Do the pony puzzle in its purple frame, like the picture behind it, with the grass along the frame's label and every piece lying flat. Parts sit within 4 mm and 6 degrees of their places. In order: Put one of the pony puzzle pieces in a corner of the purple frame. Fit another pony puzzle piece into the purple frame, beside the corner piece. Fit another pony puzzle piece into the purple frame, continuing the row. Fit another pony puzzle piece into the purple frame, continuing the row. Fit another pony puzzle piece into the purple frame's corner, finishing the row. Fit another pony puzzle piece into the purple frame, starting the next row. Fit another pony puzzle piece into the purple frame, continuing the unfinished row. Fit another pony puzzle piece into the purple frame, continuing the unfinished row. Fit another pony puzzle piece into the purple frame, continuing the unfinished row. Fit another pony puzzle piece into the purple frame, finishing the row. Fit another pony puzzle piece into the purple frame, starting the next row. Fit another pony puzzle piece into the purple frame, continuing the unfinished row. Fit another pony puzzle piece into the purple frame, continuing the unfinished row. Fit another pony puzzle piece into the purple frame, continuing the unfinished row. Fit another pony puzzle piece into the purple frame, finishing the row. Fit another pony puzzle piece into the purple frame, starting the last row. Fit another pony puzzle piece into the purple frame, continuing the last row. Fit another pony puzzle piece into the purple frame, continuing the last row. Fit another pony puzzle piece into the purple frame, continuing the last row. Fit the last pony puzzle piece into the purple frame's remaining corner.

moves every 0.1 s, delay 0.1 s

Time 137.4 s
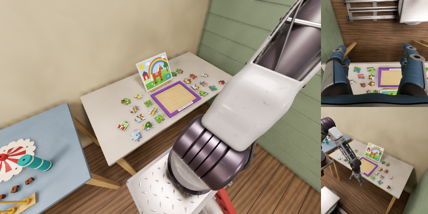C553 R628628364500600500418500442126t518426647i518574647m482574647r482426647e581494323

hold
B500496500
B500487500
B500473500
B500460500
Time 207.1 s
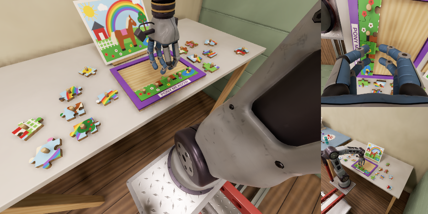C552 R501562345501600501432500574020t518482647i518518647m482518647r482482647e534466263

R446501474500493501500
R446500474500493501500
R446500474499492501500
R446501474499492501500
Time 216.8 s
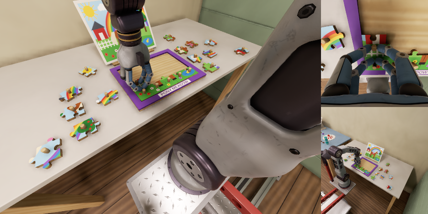C552 R481574336500600499582500558012t518486648i518514647m482509646r482492646e532465271

Rt500496499
Ri500502500r500494501
Rt500501500
Rt500501500i500499500
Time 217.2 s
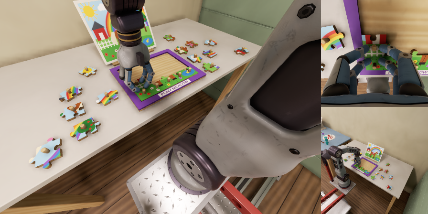C552 R481574336500600499582500558022t518481647i518519647m482517646r482483647e532465271

R500495500r500499500
R500487500
R504479506
R512475518
R521480531
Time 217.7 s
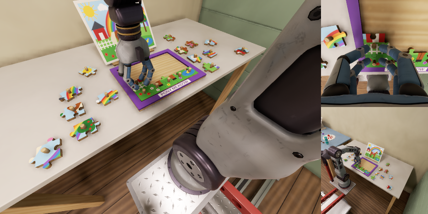C552 R482569337500600499582500558020t518482647i518518647m482517646r482482647e534465270

R528489541500501500500
R533497547
R534500550
R534501550
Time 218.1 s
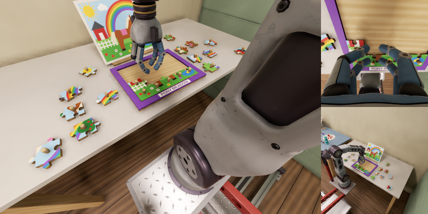C552 R493563352499600499582501557020t518482647i518518647m482517646r482482647e530465273

R534500550501501499500
R534500549
R533500549501501499500
R533501550
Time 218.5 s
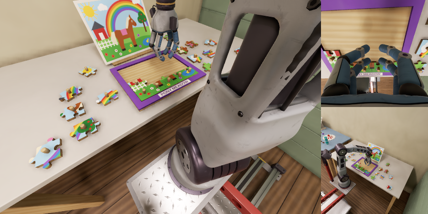C552 R507563372499600499583501556020t518482647i518518647m482517646r482482647e526465287

R534501550501501499500
R533501548
R531500546
R528502541
